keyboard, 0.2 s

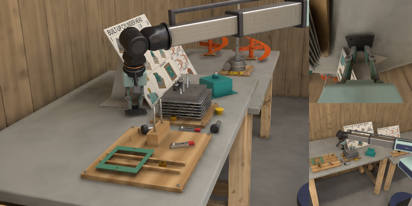R -82 426 1276, -5 94 34, -99 0 -15, 21. Base. Camera 446, -1 32 95, 100 4 0

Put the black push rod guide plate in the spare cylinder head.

> r23 q1 x21
